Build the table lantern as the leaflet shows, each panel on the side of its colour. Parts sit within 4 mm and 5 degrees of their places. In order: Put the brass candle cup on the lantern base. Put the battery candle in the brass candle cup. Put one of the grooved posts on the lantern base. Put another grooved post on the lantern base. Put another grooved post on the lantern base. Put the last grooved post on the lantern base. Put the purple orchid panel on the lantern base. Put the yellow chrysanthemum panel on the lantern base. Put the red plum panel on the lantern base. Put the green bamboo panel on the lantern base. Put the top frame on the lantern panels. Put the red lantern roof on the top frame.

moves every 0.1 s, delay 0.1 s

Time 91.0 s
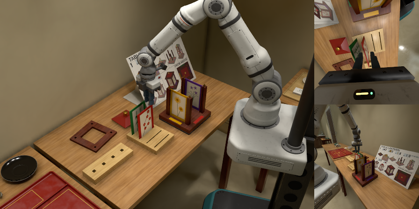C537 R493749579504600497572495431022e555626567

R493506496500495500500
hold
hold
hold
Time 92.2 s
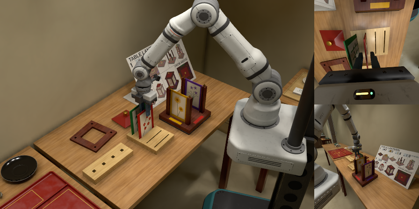C537 R490764576505600497579494439022e546634567

hold
R500499500500500500478
hold
hold
hold
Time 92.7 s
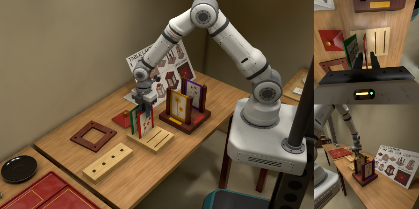C537 R490764576505600497579494439018e545634567

hold
hold
hold
hold
R500490501
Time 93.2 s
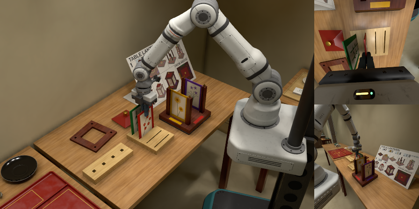C537 R490764576505600497579494439002e545634567

R500479501
R502468501
R506461502
R516453505
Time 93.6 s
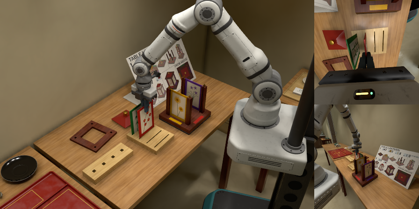C537 R490756576505600497579494439002e550630566

R526446507
R533444508500500501500
R537446509501501501500
R540449511
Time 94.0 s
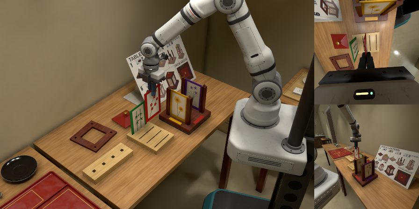C537 R500734579503600497579495439002e569617565

R543452514501501500500
R547458518
R551466523501501501500
R554477527
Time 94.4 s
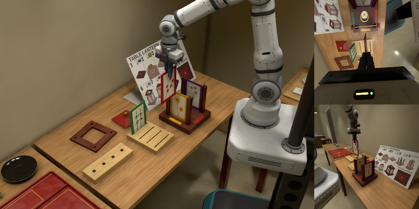C537 R518713585502600498579497438002e594609561

R556487529501501500500
R553497528501501500500
R546505525
R531513516
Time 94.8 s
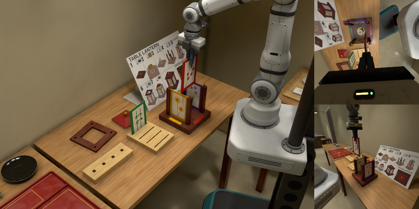C537 R541707596500600499578499437002e613606555

R515517508501500499500
R505512504
hold
hold
